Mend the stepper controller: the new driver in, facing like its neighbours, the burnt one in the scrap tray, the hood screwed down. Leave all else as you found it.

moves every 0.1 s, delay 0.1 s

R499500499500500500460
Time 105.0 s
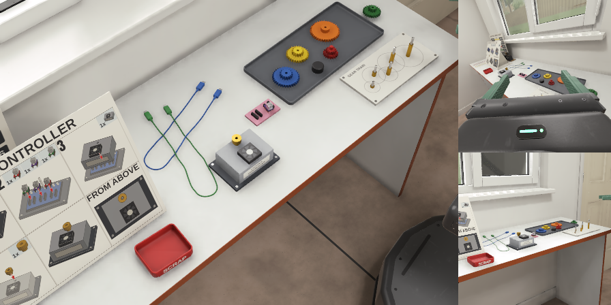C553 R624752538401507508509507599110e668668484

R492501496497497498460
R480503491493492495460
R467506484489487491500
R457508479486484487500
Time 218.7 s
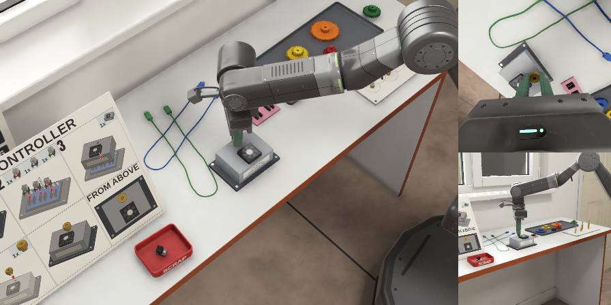C553 R502794480500600500482500598020e585697462

hold
hold
hold
R501499500500488500500
R501499500500466501500
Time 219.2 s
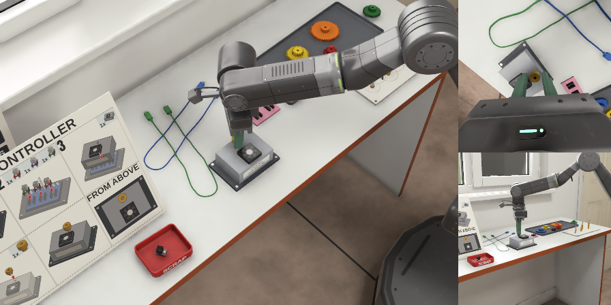C553 R502794480500600500482500598030e585697462

R501499500500450501500
R502498500500445500500
R501499500500444500500
R501499500500444500500
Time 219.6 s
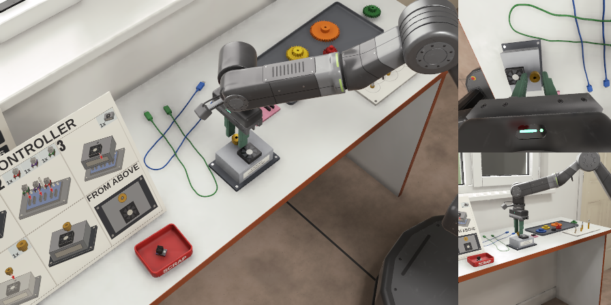C553 R502794480500600500426500568030e585697461

R501499500500444500500
R501499500500444500500
R501499500500444500500
R501499500500444500500
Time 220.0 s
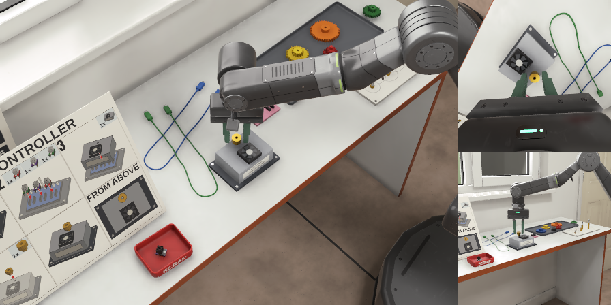C553 R502794480500600500400500490030e585697461

R501499500500445500500
R501499500500445500500
R502499500500444500500
R502499501500444500500
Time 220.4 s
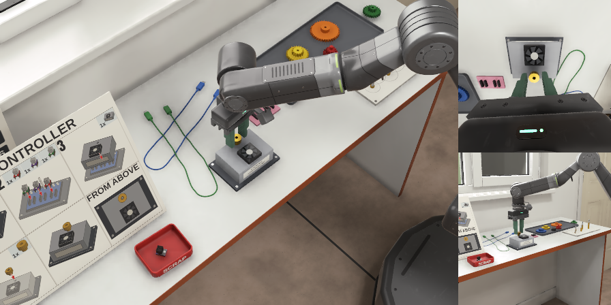C553 R502794480500600500440500420030e585697461

R501499501500444500500
R501499500500445500500
R501499500500445500500
R501498500500444500500
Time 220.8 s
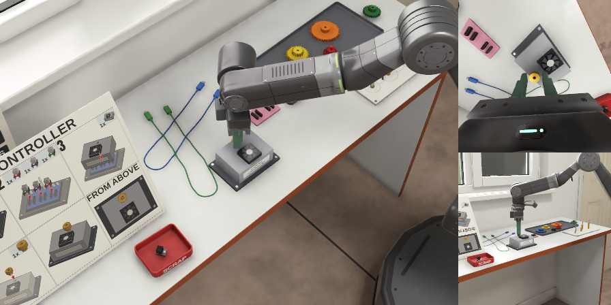C553 R502794480500600500520500402030e585697461

R501499500500444500500
R501499500500444500500
R501499500500444500500
R501499500500445500500
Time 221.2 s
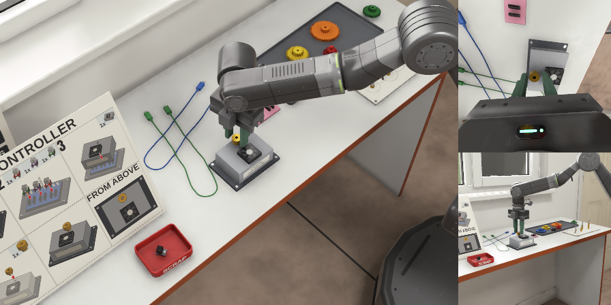C553 R502794480500600500586500450030e585697461

R501499500500445500500
R501499500500444500500
R501499500500444501500
R502499500499444501500
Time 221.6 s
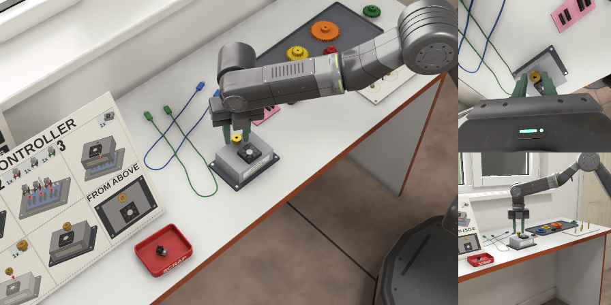C553 R502794480501600500595499530030e585697461

R502499501500444500500
R501499501500445500500
R501499500500457500500
R501499500500479500500
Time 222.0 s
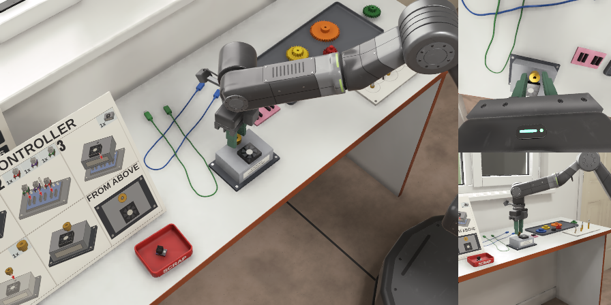C553 R502794480500600500541500591030e585697461

hold
hold
R501499500500500500470
hold
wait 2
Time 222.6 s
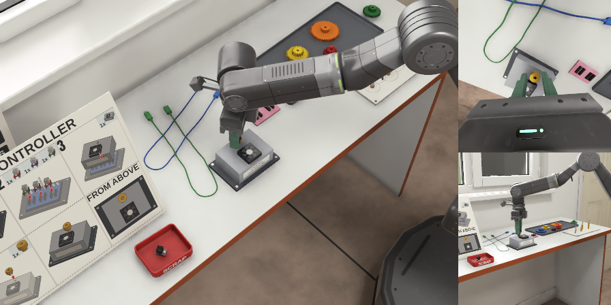C553 R502794480500600500523500597030e585697461

hold
hold
R501499500500513501500
R501499500500535501500
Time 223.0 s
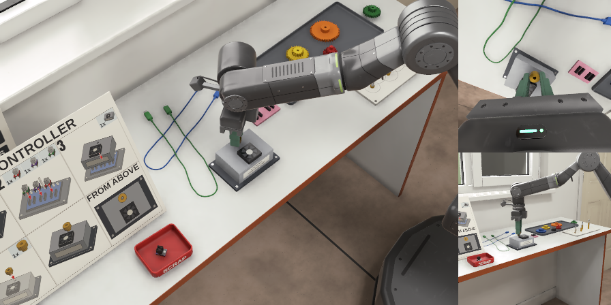C553 R502794480500600500524500597020e585697461

R501499500500550500500
R501499499500555500500
R501499499500556500500
R501499499500556500500
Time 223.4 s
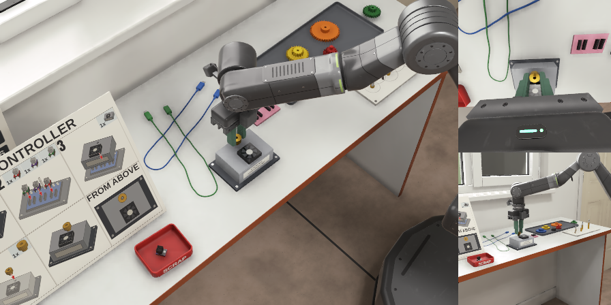C553 R502794480500600500578500563020e585697461

R501499499500556500500
R501499499500555500500
R501499499500555500500
R501499499499556500500
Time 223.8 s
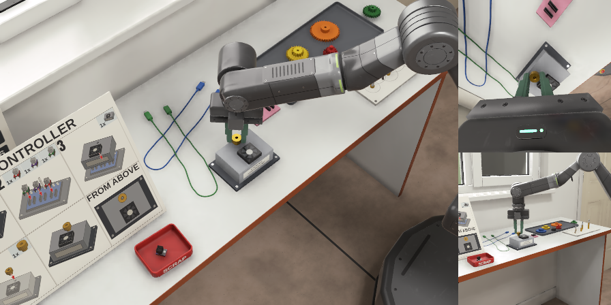C553 R502794480500600501599500484020e585697461

R501499499499556501500
R501499499500556501500
R501499499500556500500
R501499499500555500500
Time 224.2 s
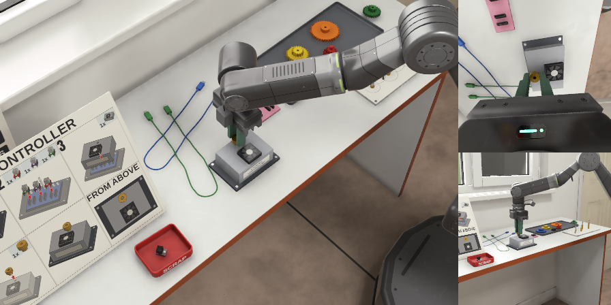C553 R502794480500600500554500416020e585697461

R501499499500555500500
R501499499499556500500
R501499499500556501500
R501499499500556501500
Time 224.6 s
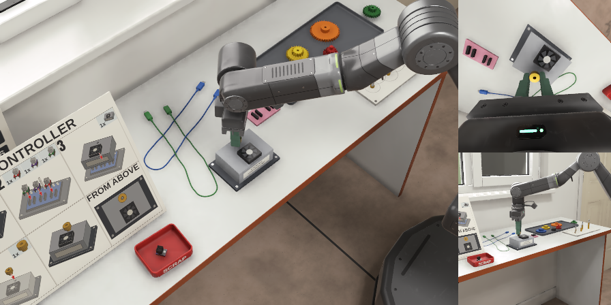C553 R502794480500600500474500403020e585698461

R501499499499556500500
R501499499499556500500
R501499499500555501500
R501499499500555501500
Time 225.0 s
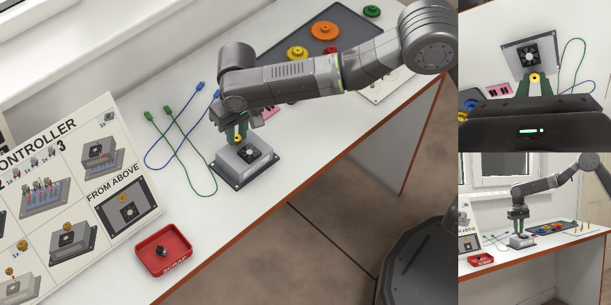C553 R502794480501600500411501455020e585698461

R501499499499556500500
R501499499499556500500
R501499499500556501500
R501499499500556501500
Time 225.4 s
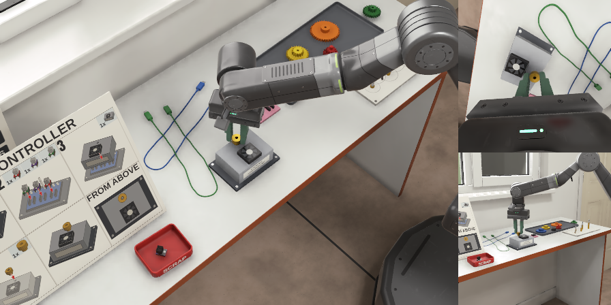C553 R502794480501600500407500536020e585698461

R501499499500556501500
R501499499500556500500
R501499499500543500500
R501498499500521501500
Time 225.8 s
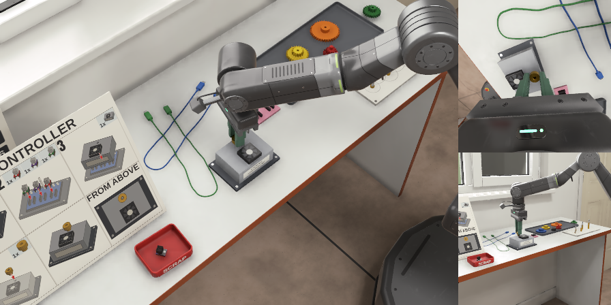C553 R502794480501600500465500594020e585698461

hold
hold
R501498499500499500510
hold
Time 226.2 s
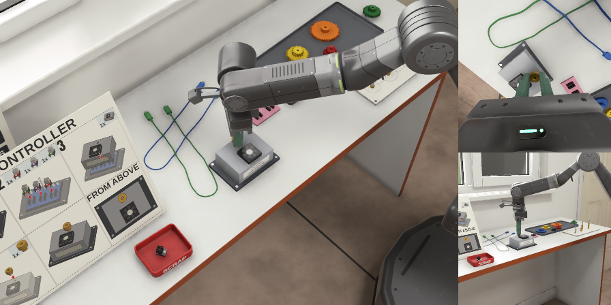C553 R502794480500600500483500599020e585697461

hold
hold
R501499501499496500500
R501500501499477500500
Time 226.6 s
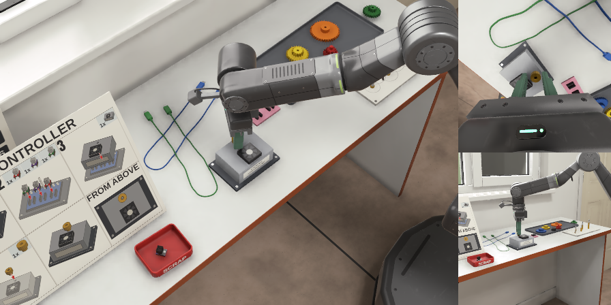C553 R502794480500600500482500598030e585697461

R502500501500456500500
R502499500500446501500
R501498500500444501500
R501499500500444500500
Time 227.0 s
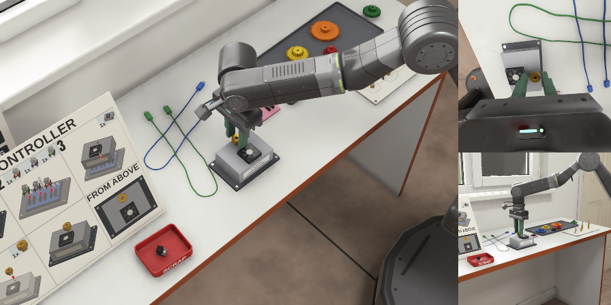C553 R502794480500600500426500567030e585697461

R501499500500444500500
R501499500500445500500
R501499500500445500500
R501499500500444500500
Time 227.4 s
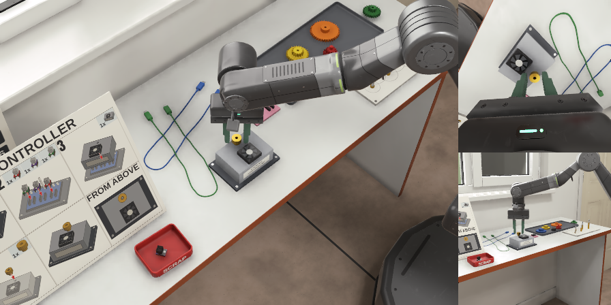C553 R502794480500600500400500491030e585697461

R501499500500444500500
R501499501500444500500
R501499500500444500500
R502499500500445500500
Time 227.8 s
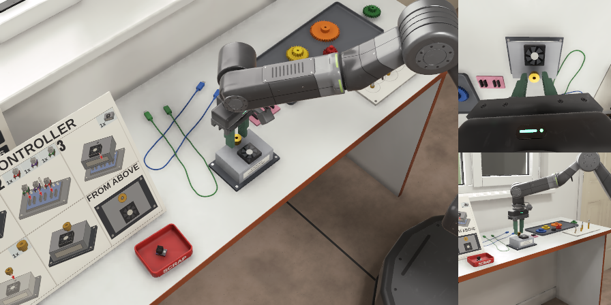C553 R502794480500600500441500419030e585697461

R502499500500445500500
R501499500500444500500
R501499500500444500500
R501499500500444500500
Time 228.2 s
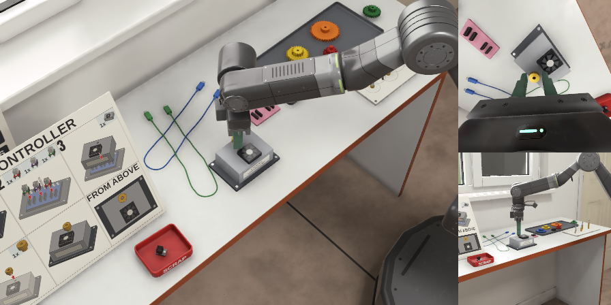C553 R502794480500600500520500402030e585697461

R501499501500444501500
R501499501500445501500
R501498500500445500500
R501499500500444500500
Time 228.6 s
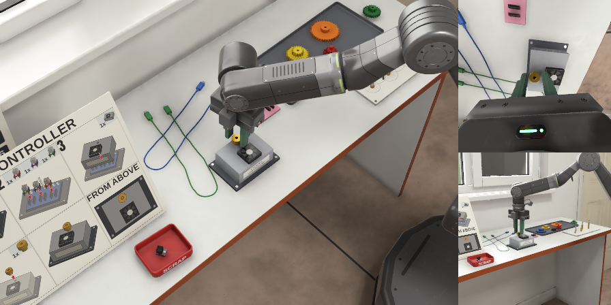C553 R502794480500600500586500449030e585697462

R501499500500444500500
R502499500500444500500
R501499500500444500500
R501499500500445501500
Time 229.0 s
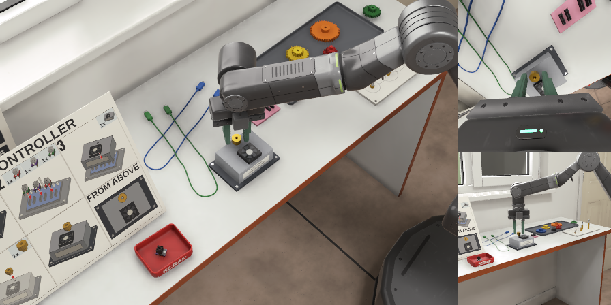C553 R502794480500600500595500530030e585697461

R501499500500445501500
R501498500500444500500
R501499500500448500500
R501499500500468500500
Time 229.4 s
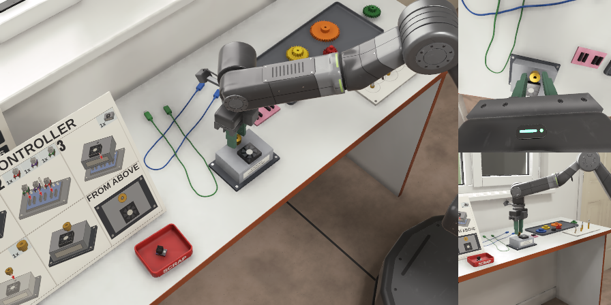C553 R502794480500600500542500591030e585697461

R501499500500488500500
hold
R501499500500500501470
hold
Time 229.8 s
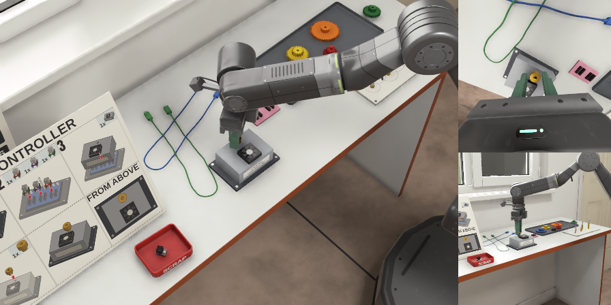C553 R502794480500600500523500597030e585698461

hold
hold
hold
hold
R501499500500504500500
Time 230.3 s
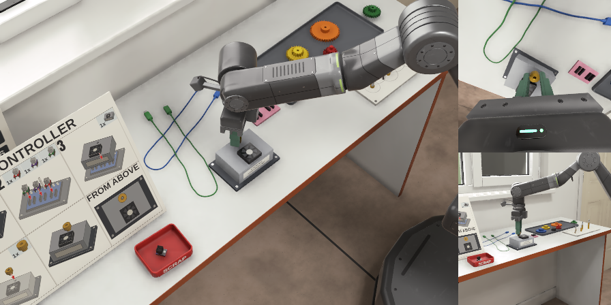C553 R502794480500600500523500597020e585697461

R501499500500524500500
R501499500500544500500
R501499499500554500500
R501499499500555500500
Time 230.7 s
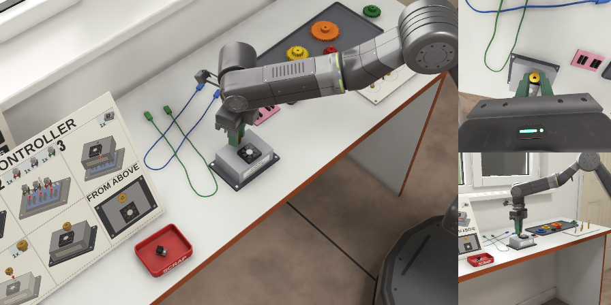C553 R502794480500600500555500584020e585697461

R501499499499555500500
R501499499499556500500
R501499499500556500500
R501499499500556500500
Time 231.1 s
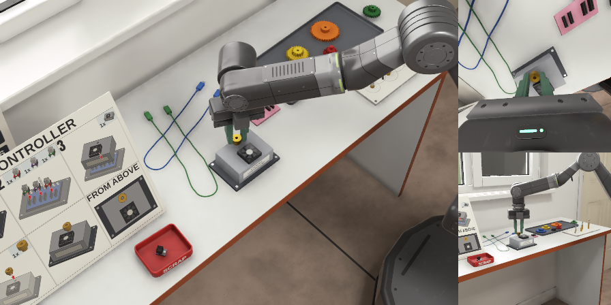C553 R502794480500600500599500515020e585697461

R501499499500556500500
R501499499500556500500
R501499499500555501500
R501499499500555501500
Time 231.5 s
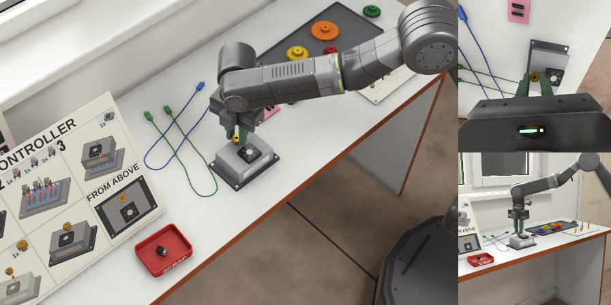C553 R502794480500600500577500437020e585697461

R501499499499556500500
R501499499499556500500
R501499499500556500500
R501499499500556500500
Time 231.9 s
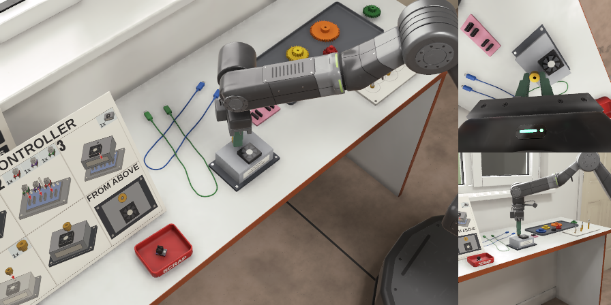C553 R502794480500600500505500400020e585697461

R501499499500556501500
R501499499500555501500
R501499499500555500500
R501499499499556500500
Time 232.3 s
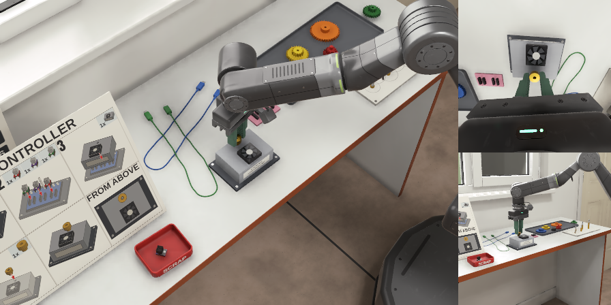C553 R502794480500600501429500429020e585697461

R501499499499556501500
R501499499500556500500
R501499499500556500500
R501499499500556501500
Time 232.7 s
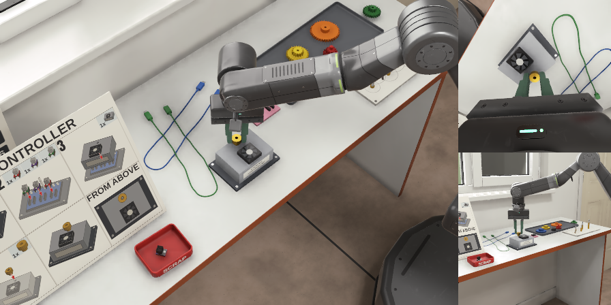C553 R502794480501600500400501506020e585698461

R501499499500555501500
R501499499500555500500
R501499499499556500500
R501499499500552501500
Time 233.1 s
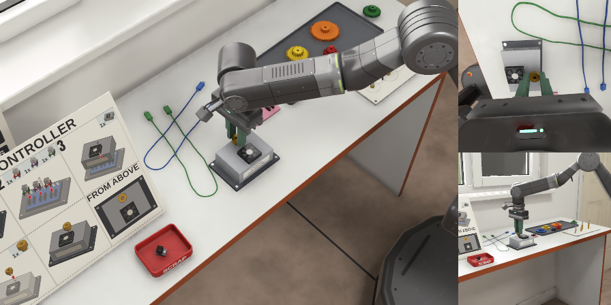C553 R502794480501600500437500578020e585698461

R501499499500533501500
hold
hold
hold
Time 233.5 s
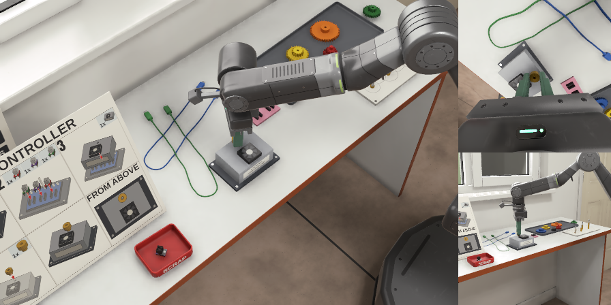C553 R502794480500600500482500598020e585697461

R501499499500500500510
R501499499500500500509
hold
hold
R502499501500488500500
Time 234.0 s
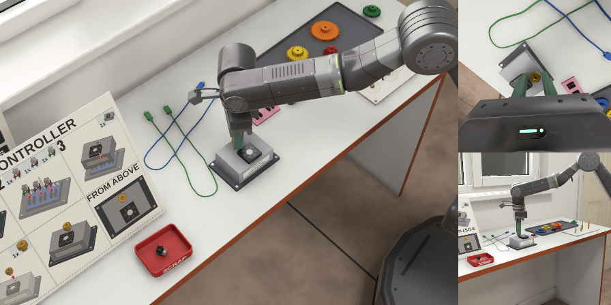C553 R502794480500600500483500598030e585697461

R502499501500467500500
R501499501500453500500
R501499500499449500500
R501499500499448500500
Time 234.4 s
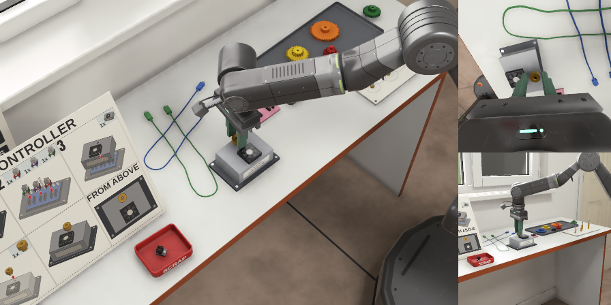C553 R502794480500600500437500577029e585697461

R501499500500448500500
R501499500500448500500
R501499500500449500500
R501499501500449501500
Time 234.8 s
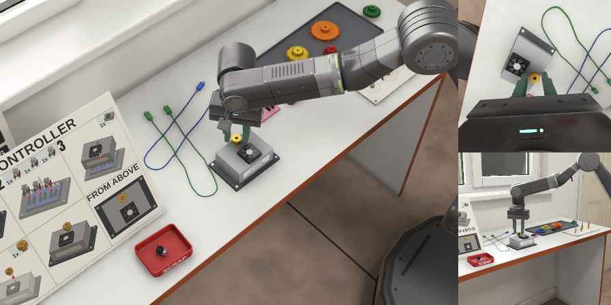C553 R502794480501600500401501510029e585698461

R501499500500448500500
R502499500500448500500
R501499500500448500500
R501498500500449500500
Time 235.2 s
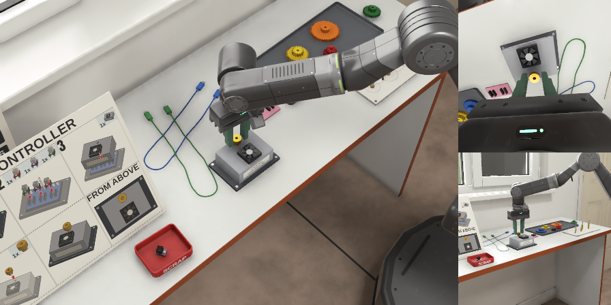C553 R502794480500600500422500438029e585697461

R501499500500449500500
R501499500500460500500
R502499500500480500500
hold
